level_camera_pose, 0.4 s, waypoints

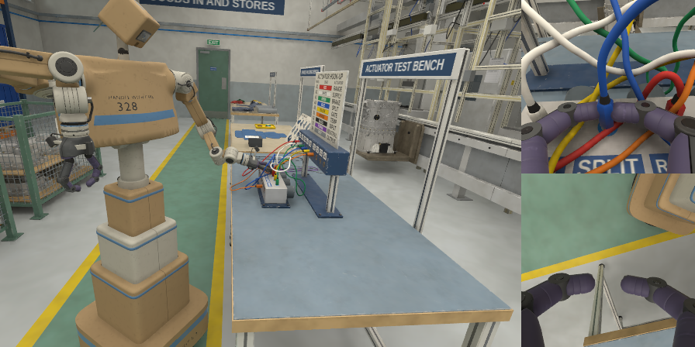R -461 310 720, -1 100 0, 23 0 97, 22, tips 0 -20 130, 0 19 131. L 95 444 1413, 95 29 9, 10 0 -100, 6, tips 0 10 127, 0 -13 131. Base. Camera 550, 2 32 95, 100 -5 0
R385577430499600500523500597022t500500500i500500500 L524611603595529509510500400006t500500500i500500500 B500500500

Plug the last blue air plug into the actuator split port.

L523610603595530510510502401000t500488493i500524484
